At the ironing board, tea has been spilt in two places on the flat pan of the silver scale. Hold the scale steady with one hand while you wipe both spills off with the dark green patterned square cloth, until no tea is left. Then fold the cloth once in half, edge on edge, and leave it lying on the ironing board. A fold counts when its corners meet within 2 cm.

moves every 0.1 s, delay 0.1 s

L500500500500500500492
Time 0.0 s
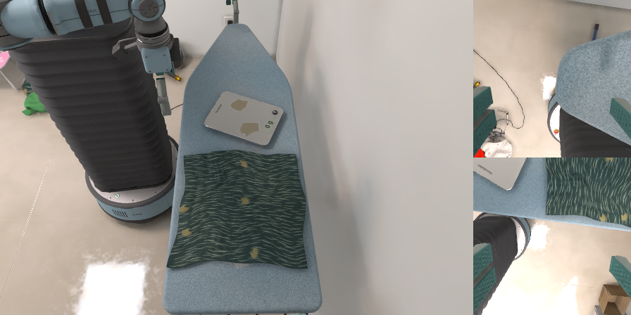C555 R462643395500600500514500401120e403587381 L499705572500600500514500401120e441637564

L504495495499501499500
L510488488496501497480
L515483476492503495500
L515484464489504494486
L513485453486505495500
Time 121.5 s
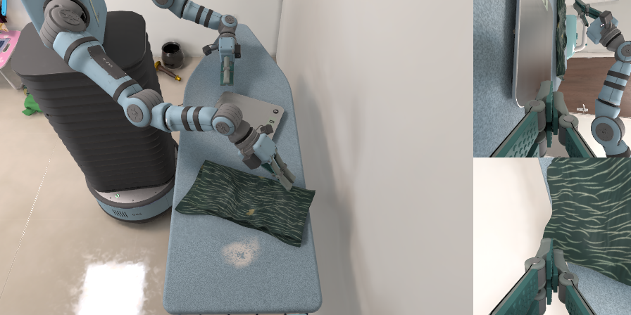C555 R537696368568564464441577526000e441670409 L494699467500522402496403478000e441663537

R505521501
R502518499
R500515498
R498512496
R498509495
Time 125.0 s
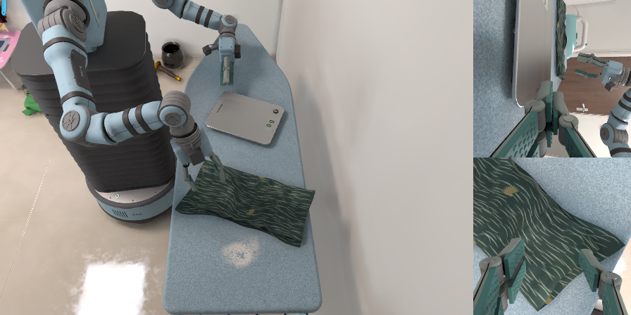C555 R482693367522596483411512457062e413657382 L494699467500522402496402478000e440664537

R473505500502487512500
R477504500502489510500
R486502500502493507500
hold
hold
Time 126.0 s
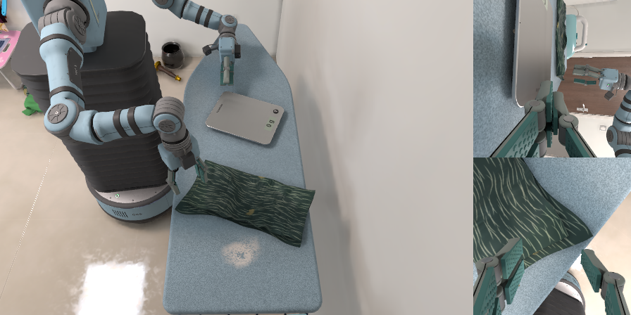C555 R471695367508599489419500441066e408651379 L494699467500522402496402478000e440664537

hold
R499499500
hold
hold
R501507498504499502503
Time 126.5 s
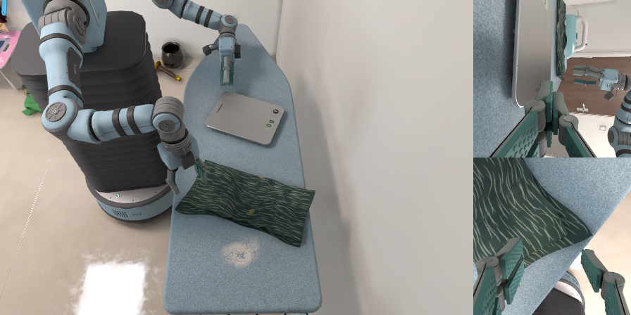C555 R471695367508599489419500441066e407649379 L494699467500522402496402478000e440664537

R501514495508498504507
R502520495511496506500
R502522496511495507500
R502521500508496505500
R501518501504498503500
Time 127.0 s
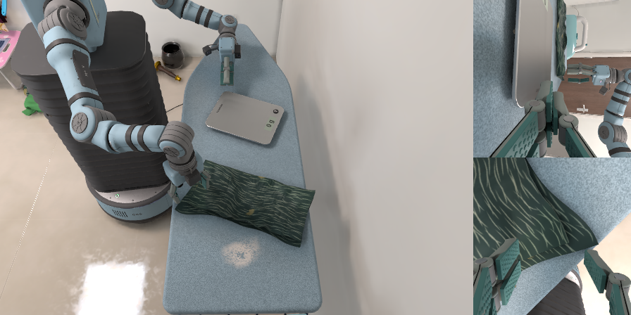C555 R472703365500600506423504437073e417660384 L494699467500522402496403478000e440664537

R500515500
R500511500
R500507500
hold
hold
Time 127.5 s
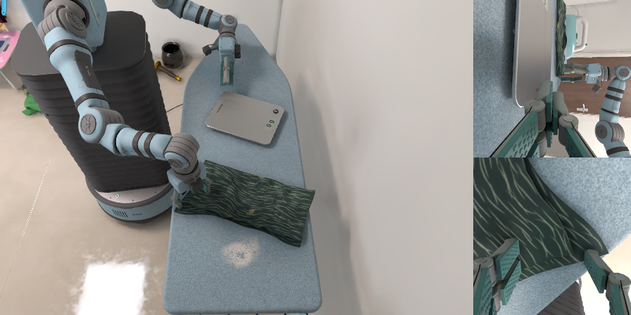C555 R472710365498600508423503436073e420663387 L494699467500522402496403478000e440664537

hold
hold
R500500501
R500501501
hold
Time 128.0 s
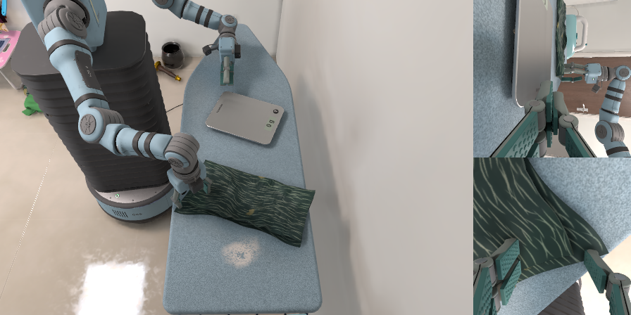C555 R472710365498600507423503436073e420663387 L494699467500522402496402478000e440664537

R499500500500500500494
R498500499
R498500498500500500490
R497500497
R497501497501500500491
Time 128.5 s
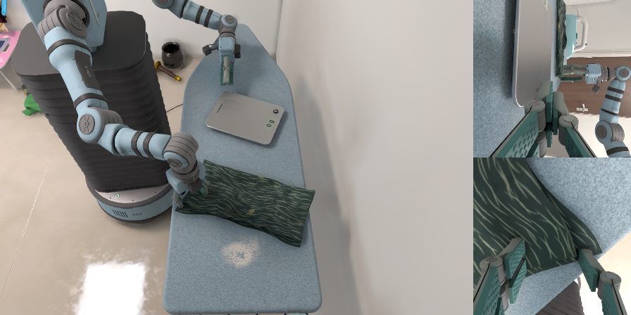C555 R471709365498600507423503436061e419663387 L494699467500522402496402478000e440664537

R496501497
R497501498500500500492
R497501497
R498501498
hold
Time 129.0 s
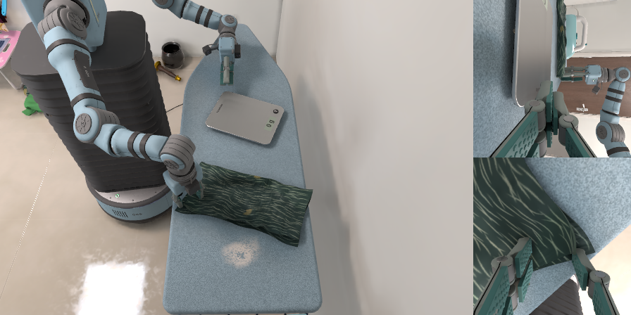C555 R470709363498600507423503436046e418662386 L494699467500522402496402478000e440664537

R499501499
hold
hold
R499499500
R499496500
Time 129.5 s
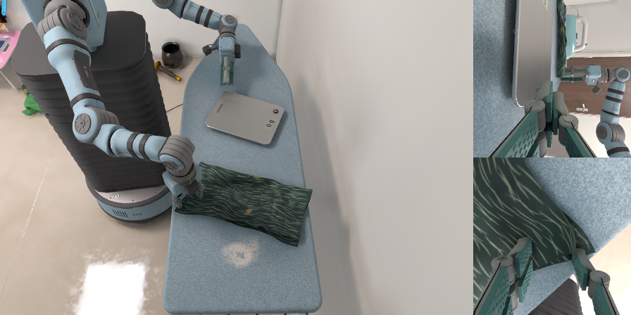C555 R470709363498600507423503436046e418662385 L494699467500522402496402478000e440664537

R498493498
R496489497
R495485497
R495482497
R496481498
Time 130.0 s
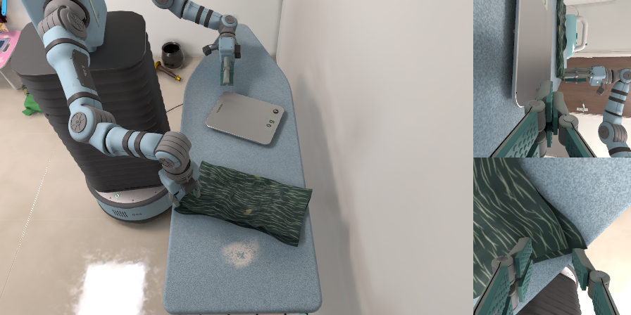C555 R468704362498600507423503436046e416660384 L494699467500522402496402478000e440664537

R497483498
R499490499
hold
hold
hold
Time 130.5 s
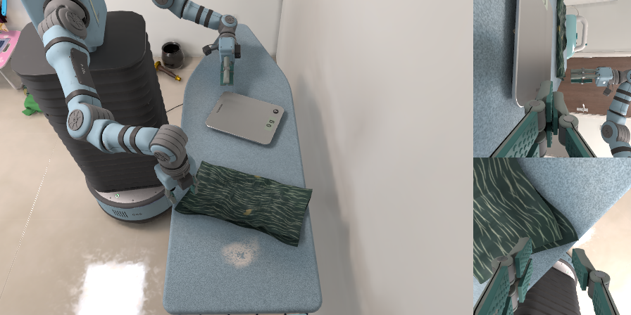C555 R467698361498600507423503436046e417657383 L494699467500522402496402478000e440664537

R503503500500506500512
R506508499500511500526
R509511498500515500500
R509513497500516500514
R507515498500512500500
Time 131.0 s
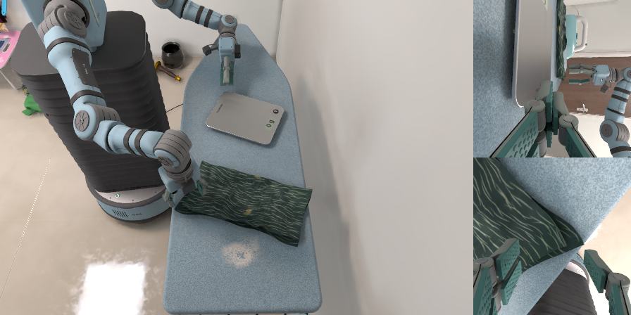C555 R470702360499600508414503449074e419658385 L494699467500522402496403478000e440664537

R504516499
R501515499499502500500
R500513499
R500507500
hold
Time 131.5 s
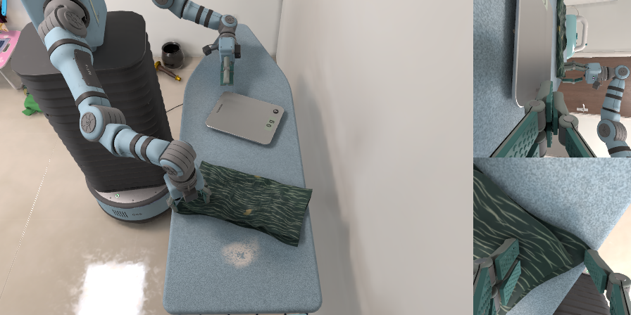C555 R471709360499600508410503457074e421661387 L494699467500522402496403478000e440664537

hold
R500500500
hold
hold
R500501500500499499500
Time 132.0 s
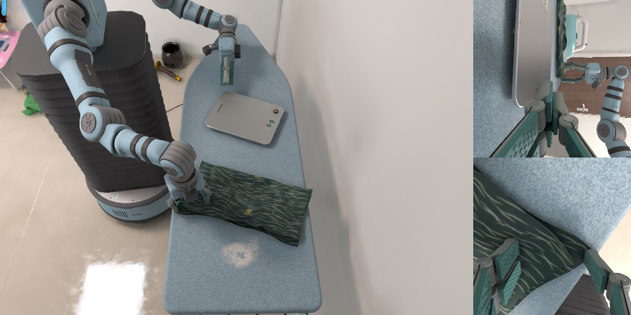C555 R471710360499600508410503457074e421662387 L494699467500522402496402478000e440664537

hold
hold
R500501500500500500493
R498500499
R497500498500500500490
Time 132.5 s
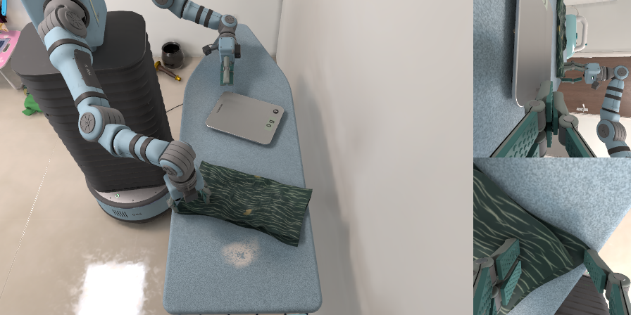C555 R471710360500600507410503456069e421662387 L494699467500522402496402478000e440664537

R497501498500500500493
R497501498500500500490
R496500498
R496501498500500499492
R496501498
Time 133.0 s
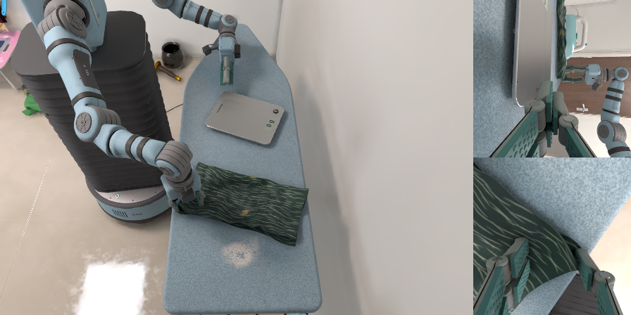C555 R469709359500600507410503456051e419661386 L494699467500522402496402478000e440664537

R497501499501500500500
R498501499
hold
hold
R498499500
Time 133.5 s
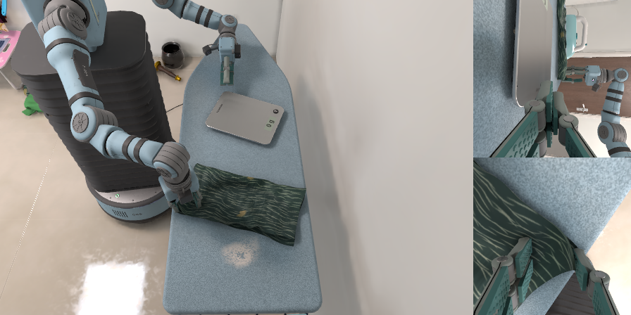C555 R469709358500600507410504456046e417660385 L494699467500522402496402478000e440664537

R498496499
R496493498
R493489497
R491484497
R491480497
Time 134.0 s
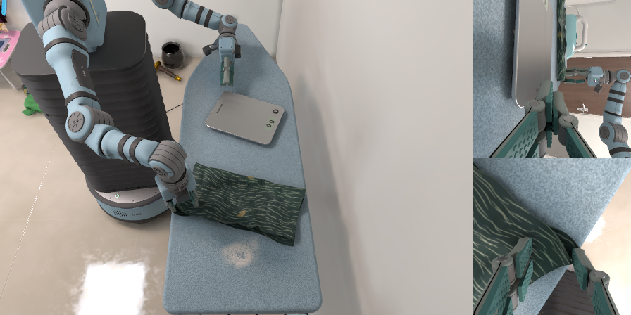C555 R466706357500600507410503456046e415659383 L494699467500522402496402478000e440664537

R493478497
R495478498
R497485499
hold
hold
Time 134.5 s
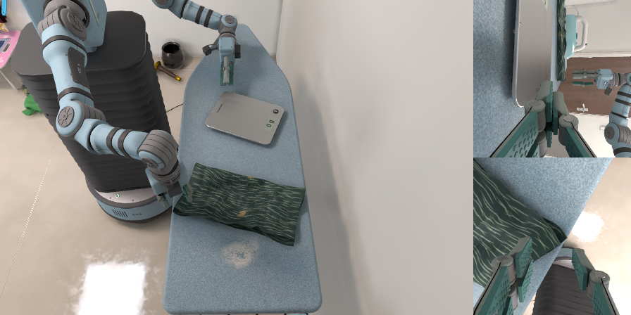C555 R464696356500600507410504456046e413653381 L494699467500522402496402478000e440664537

hold
hold
hold
R500495501e499495500 L500495500e500496500
R500488501e499488500 L500488500e500488500
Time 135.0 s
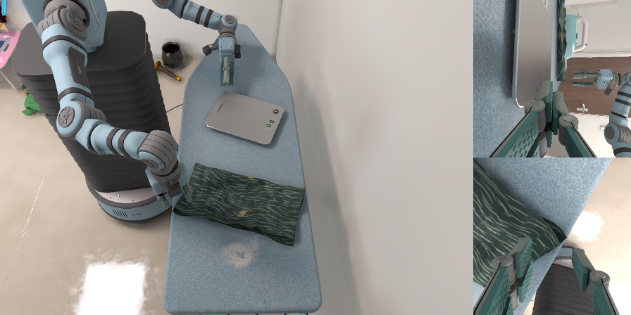C555 R464696356500600508410504456046e413653381 L494699467500522402496402478000e440664537

R499480500e500481500 L499480500e501478500
R499475500e501478500 L499475501e504467501
R500474500e501477500 L499474501e504465501
R500477501e501478500 L499477501e502472500
R500477500e500478500 L499477500e501474500
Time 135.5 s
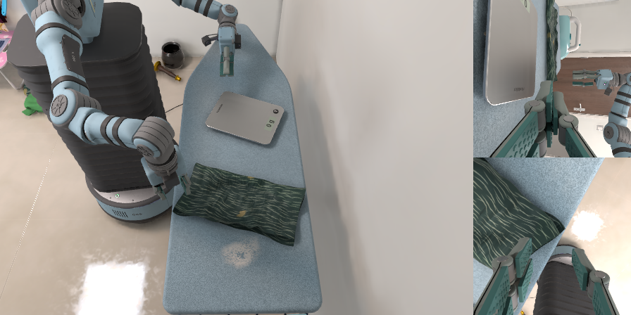C555 R464685356500600508410504456046e413644381 L494688467500522402496402478000e442651537

R500478500e500478500 L499477500e501475500
R500478500e500478500 L500477500e500478500
R500478500e500478500 L500478501e499481500
R500481500e499479500 L499482501e496489500
R500487501e498482500 L499487501e494498500
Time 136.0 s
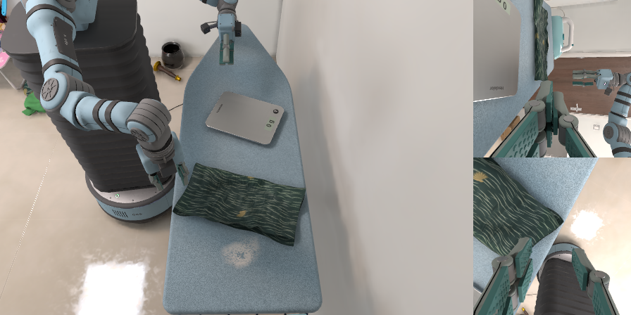C555 R464673356500600508410504456046e413632381 L494676467500522402496403478000e442639537

hold
L500500500
R500500500
hold
hold
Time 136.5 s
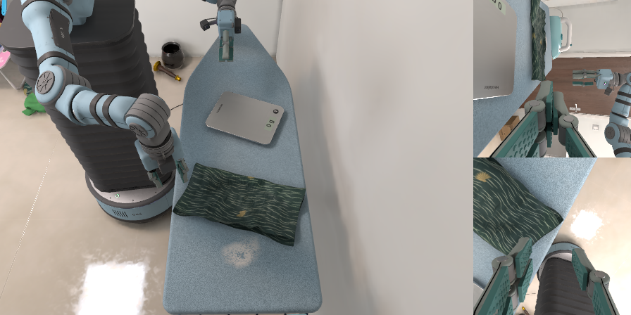C555 R464671356500600508410504456046e413628381 L494674467500522402496403478000e440639537

R499499500500500500540 L500499500500500500540
R499499500500500500540 L500499500500500500540
R500499501500500500540 L500499501500500500540
R500499501500500500540 L500500501500500500540
R500499500500500500540 L500500500500500500540
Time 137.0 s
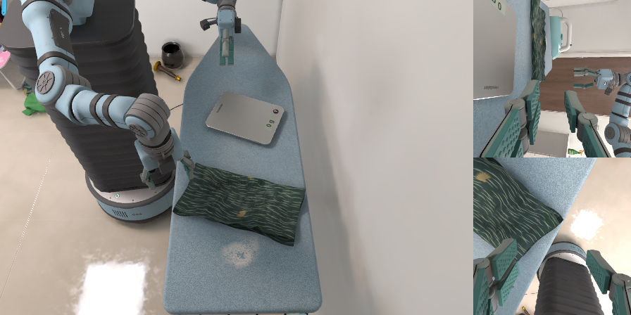C555 R464671356500600508410504456088e413628381 L494674467500522402496403478038e440639537

R500500500500500500523 L500500500500500500540
L500499500500500500540e502496500
L500499501500500500536e502496500
hold
hold
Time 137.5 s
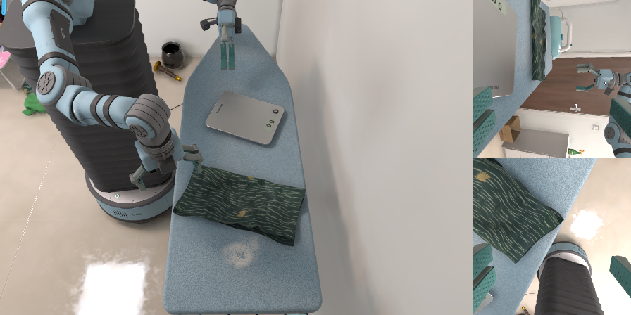C555 R464671356500600508410504456120e413628381 L494674467500522402496403478120e440639537

L499500500
hold
hold
hold
hold
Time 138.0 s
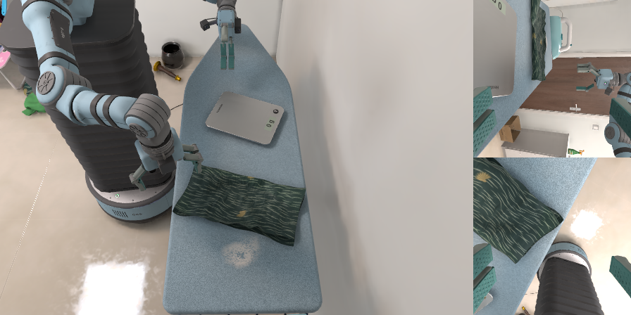C555 R464671356500600508410504456120e413628381 L494674467500522402496403478120e441638537

hold
L500499501
hold
hold
hold
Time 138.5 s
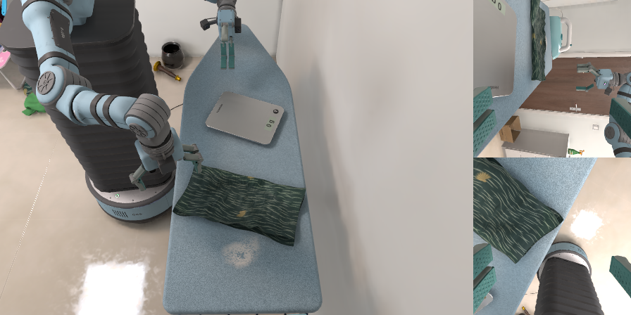C555 R464671356500600508410504456120e413628381 L494674467500522402496403478120e441637537

hold
hold
hold
hold
hold
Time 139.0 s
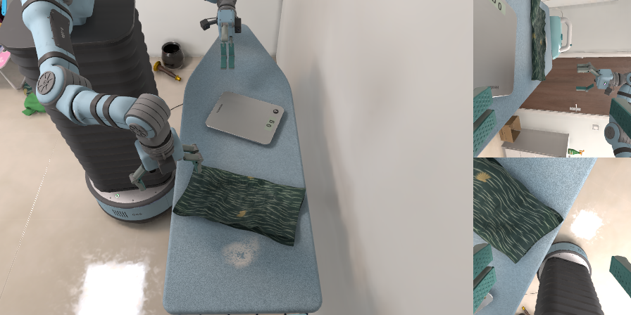C555 R464671356500600508410504456120e413628381 L494674467500522402496403478120e441637537

hold
hold
hold
hold
hold
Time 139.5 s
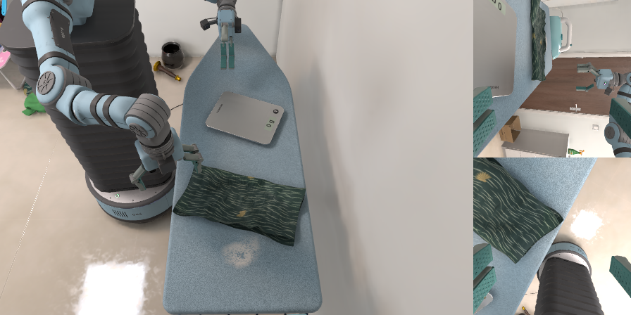C555 R464671356500600508410504456120e413628381 L494674467500522402496403478120e441637537

hold
hold
hold
hold
hold
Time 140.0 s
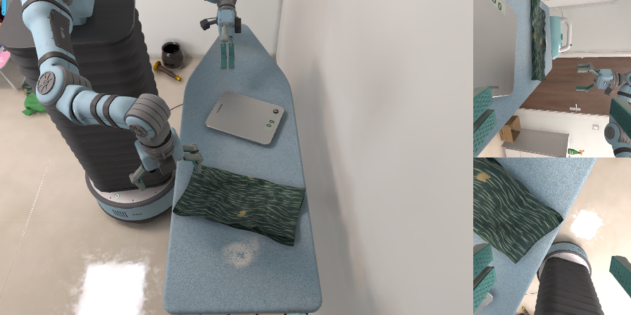C555 R464671356500600508410504456120e413628381 L494674467500522402496403478120e441637537

done
